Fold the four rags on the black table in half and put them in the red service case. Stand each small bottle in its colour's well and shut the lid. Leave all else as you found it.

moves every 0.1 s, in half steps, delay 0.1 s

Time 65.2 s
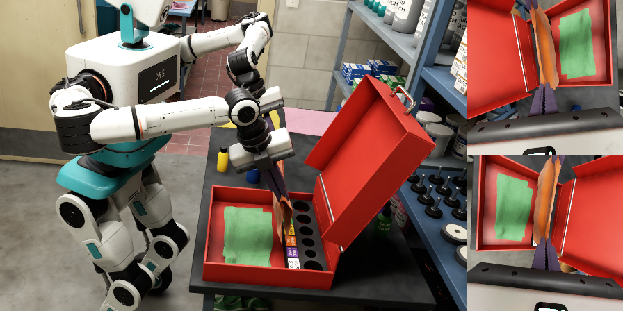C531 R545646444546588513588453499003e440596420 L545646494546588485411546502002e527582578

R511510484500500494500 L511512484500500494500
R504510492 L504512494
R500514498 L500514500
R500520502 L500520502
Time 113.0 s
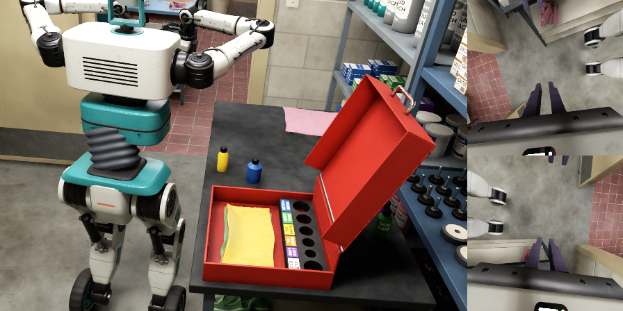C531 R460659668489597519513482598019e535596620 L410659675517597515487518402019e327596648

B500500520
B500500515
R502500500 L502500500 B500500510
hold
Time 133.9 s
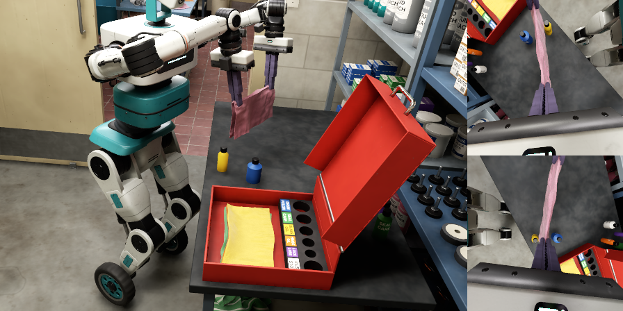C531 R515638554520598503580486442003e454586499 L545638594502598480420514558002e544590684

B500500418
L500500500 B500500417
B500500417
B500500417
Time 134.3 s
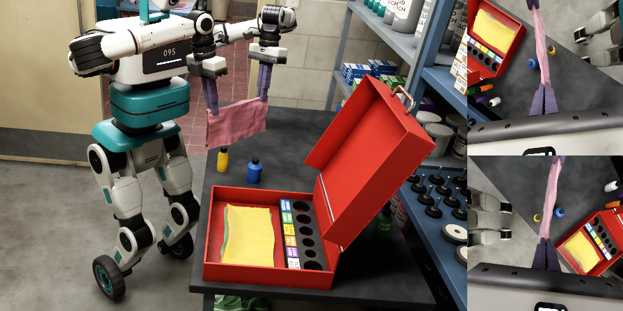C531 R496638534520598498562486423003e423586498 L535638565497598480437514577002e557590653

B500500418
B500500419
B500500421
B500500423
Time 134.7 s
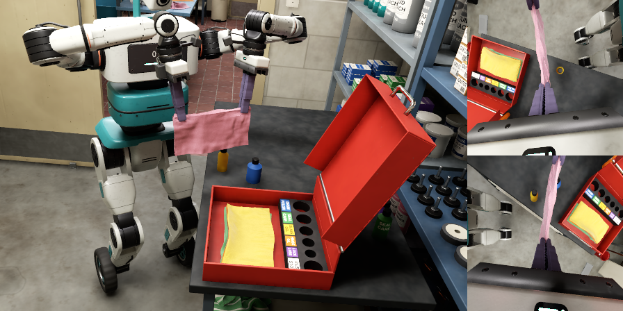C531 R473638521519598493541486410003e393586504 L519638541492598481459514590002e562590620

B500500425
B500500428
R500500500 B500500431
B500500434
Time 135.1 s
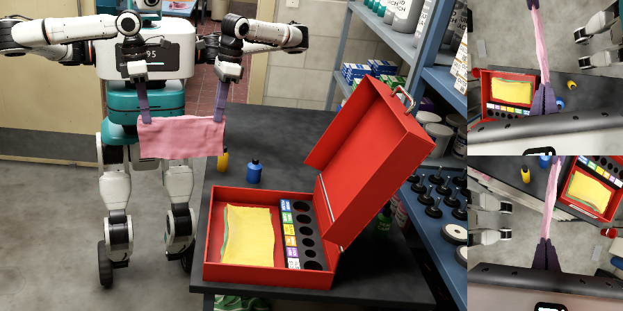C531 R450638514516598489519486403003e368586516 L499638523488598484481514597002e559590589

B500500438
B500500443
B500500447
L502500502 B500500452
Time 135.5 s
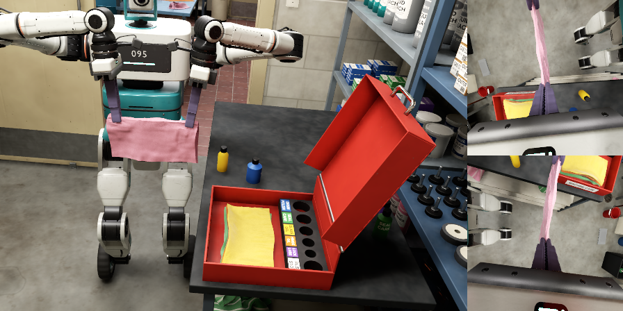C531 R431638512514598486501486401003e350586530 L480638512485598486499514599002e552590565

B500500457
B500500462
R500500500 B500500468
B500500474
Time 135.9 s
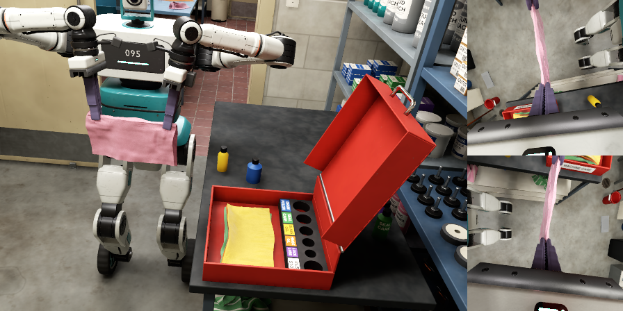C531 R417638513512598484488486402003e339586542 L467638507484598488512514598002e544590549

R502500500 B500500479
L502500500 B500500485
L504500500 B500500491
hold
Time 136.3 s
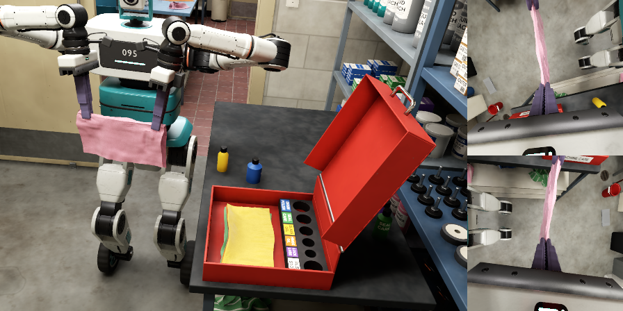C531 R411638514511598484482486403003e334586549 L460638505483598489518514597002e539590542

hold
L500500500
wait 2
R500500500 L500500500
hold
B505500500
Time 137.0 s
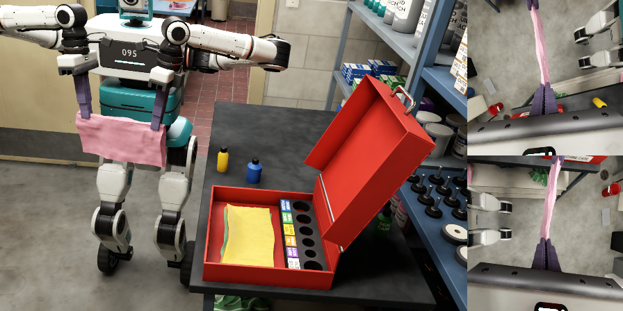C531 R411638514511598484482486403003e334586549 L460638505483598489518514597002e539590541

B516500501
B529500503
B540500504
B550500504
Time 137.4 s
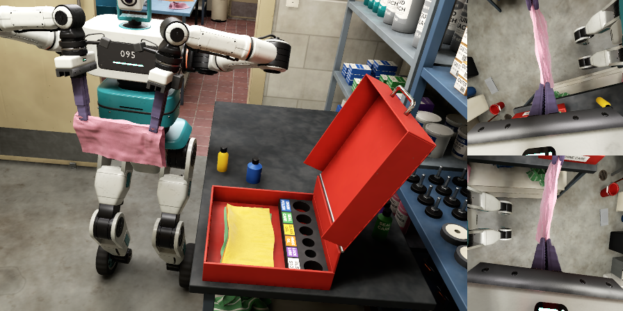C531 R411637508511598483482485403003e333586542 L460638499483598488517515597002e538590535

B557500505
B561501505
B561501505
B559500505
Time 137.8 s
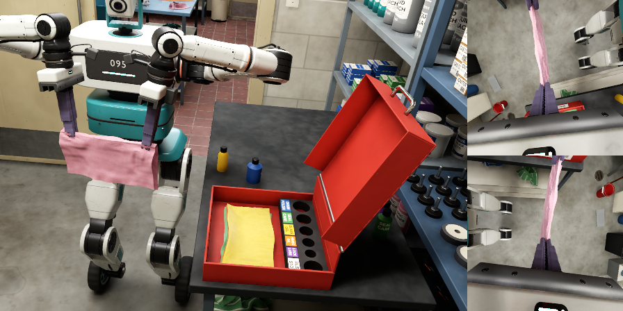C531 R410638483511598484484486402003e332586517 L459638475483598489516514598002e537590512

B554500505
B547500504
B538500503
B527500502
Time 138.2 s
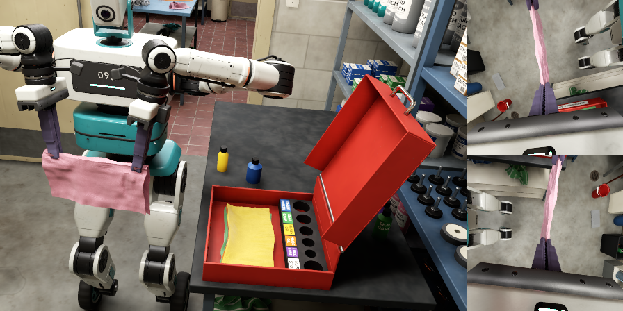C531 R409638458511598484485486402003e331586491 L458638451483598489515514598002e535590490

B514500501
B503500502
B498500508
B499500516
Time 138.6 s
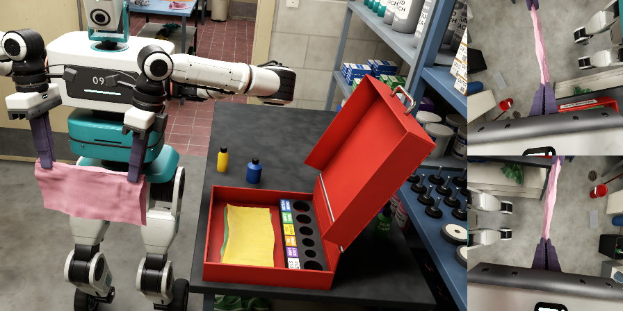C531 R409638450512598484486486402003e330586482 L458638443483598489514514598002e535590483

B500500524
B501500531
L502500502 B501500539
R502500500 B500500546
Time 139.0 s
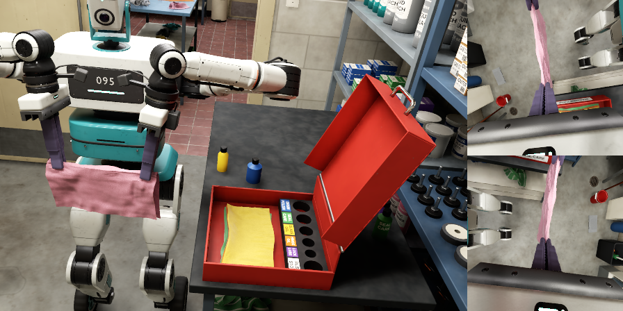C531 R416638450513598485493486401003e336586476 L466638446484598487507514599002e540590491

R502500500 L502500500 B500500552
B500500558
L502500500 B500500564
B500500569
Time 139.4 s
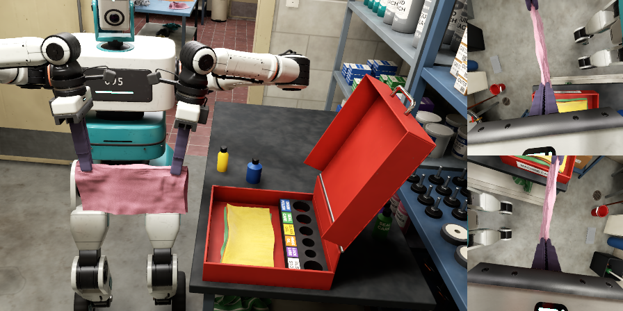C531 R433638450515598487508486401003e349586463 L483638454486598485492514599002e549590510

B500500572
R500500500 B500500575
B500500578
B500500580
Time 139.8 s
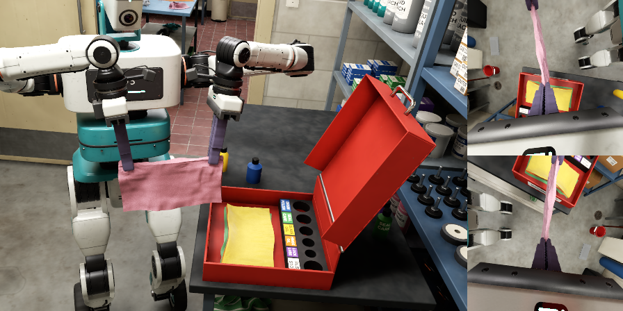C531 R456638454517598491530486406003e372586448 L503638469490598482470514594002e556590539

L502500500500498500500 B500500581
B500500581
B500500580
R500500500 B500500578
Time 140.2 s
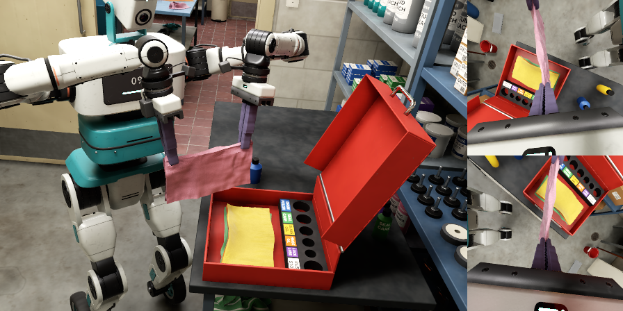C531 R480638465519598495553486416003e400586438 L522638492495598480447514583002e555590572

B500500575
B500500572
B500500569
L498500500 B500500564
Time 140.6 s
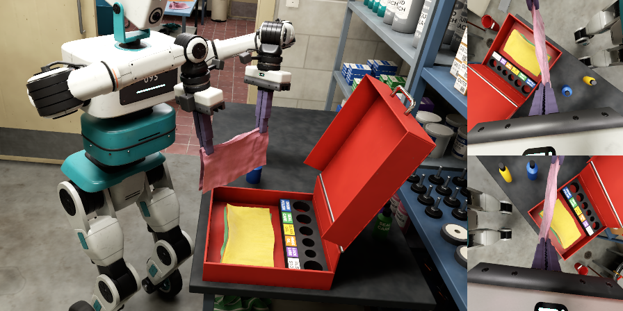C531 R500638480519598500571486431003e428586435 L534638516500598479429514569002e548590602

B500500558
B500500552
B500500546
B500500539
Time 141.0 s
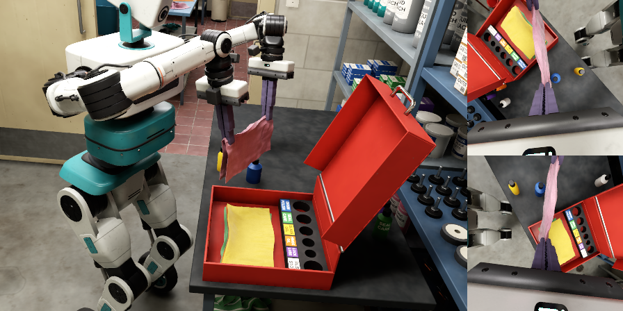C531 R512638495519598503582486445003e450586438 L539638537503598480417514554002e537590623

R498500498 L500498498 B500500532
B500500524
B500500516
L500500498 B500500508
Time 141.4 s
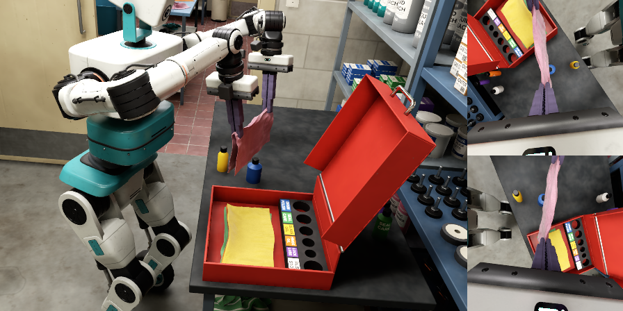C531 R517638504519598505588486454003e461586441 L540638548505598480412514545002e529590634

hold
hold
hold
L500500502500502500500
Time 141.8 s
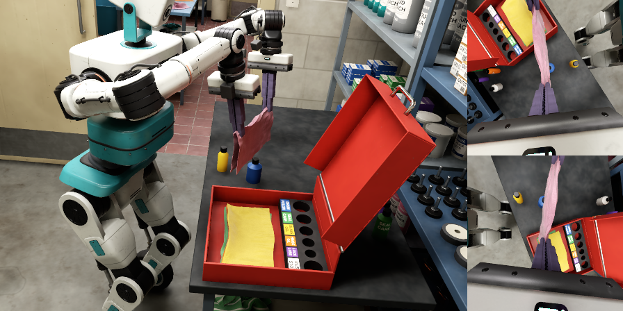C531 R518638505519598506588486455003e463586441 L541638550506598480411514544002e528590635

hold
hold
hold
hold
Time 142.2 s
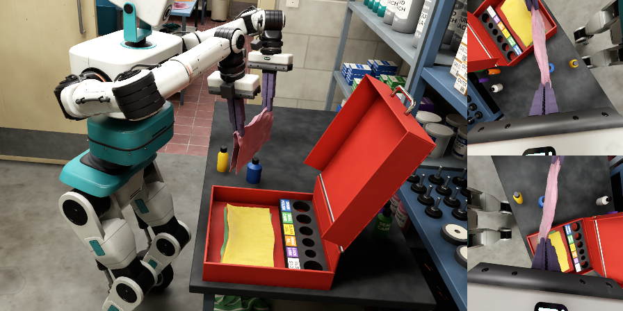C531 R518638505519598506588486455003e463586441 L540638550506598480412514545002e528590635

hold
hold
R504500488500498498500 L500500492500498498500
R509502476498494498500 L501500482500494498500
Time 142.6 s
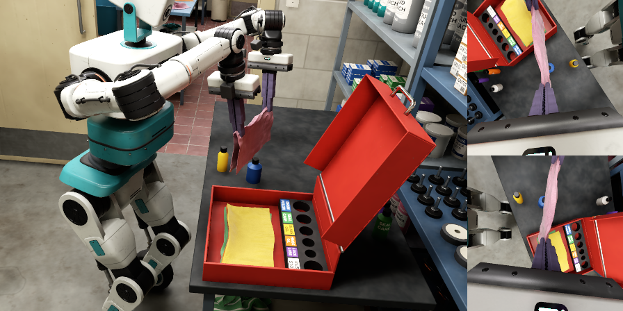C531 R518638505519598506588486455003e463586441 L540638550506598480412514545002e528590635

R512502460498490496500 L499500468498490496500
R518502449498488494500 L500500458498488494500
R523502439498484492500 L498502450498484492500
R525504433498482492500 L498502444498482490500
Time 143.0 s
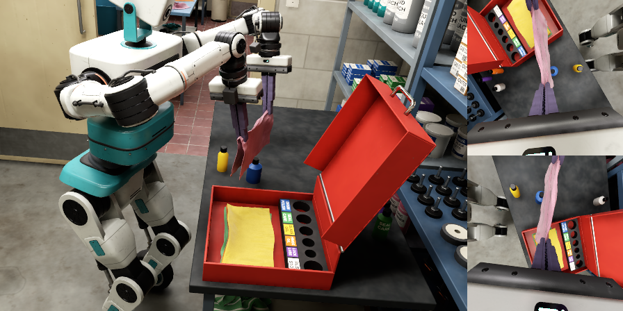C531 R521638498522597506590482461003e459588437 L540638543510598480410517539002e530588630

R527504429496482492500 L498502442496482490500
R527504431496484492500 L498502442496482492500
R529502431496484490500 L498502440496482492500
R529502431496482490500 L497502438498482490500e497474438
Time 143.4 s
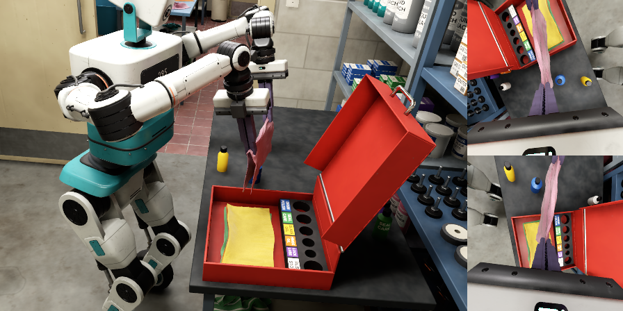C531 R527639482527596508594476474003e453593430 L540638530519596481406524526002e531584618

R529500431496482490500 L497502438498482490500
R527500433496482492500 L496502440496482490500
R527502435496482492500 L498502440496484490500
R529504435496484490500 L501504438496484492500
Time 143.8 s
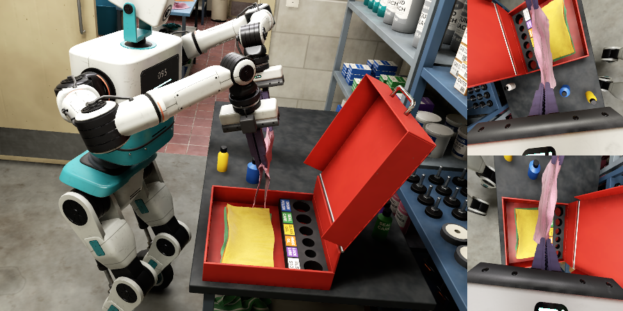C531 R533639467532594511594469488003e448598426 L539639517529594483406531512002e530580603

R529508437498488488500 L504510440498486490500
R530514441498490488500 L512516444498492488500
R530520445499496486500 L522522447499496486500
R530524449499500484500e482514489 L528526449499498486500
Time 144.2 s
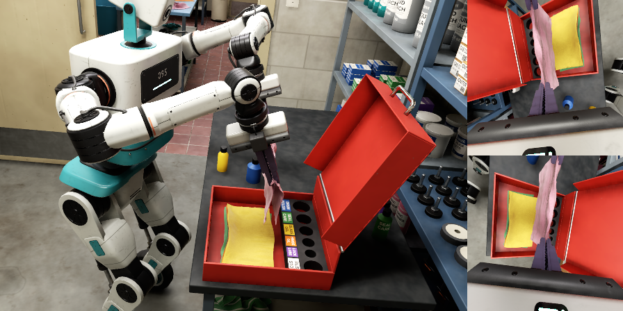C531 R539641453538592513592462498003e445602424 L540641503538591485408538502002e528579588

R528524453499500486500 L528526455499500486500
R524520461498500488500 L526522463498502488500
R517516471498500490500 L519516473498502490500
R513512481498500492500 L513512483500500494500
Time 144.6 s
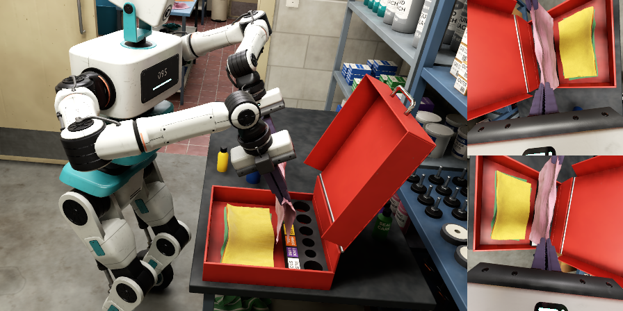C531 R545646443547587513588453498003e442605422 L546646493547587484412547501002e526581578

R506510490 L506510490500500496500
R502512496 L502512498
R498516500 L500518502
R498522500 L500524502
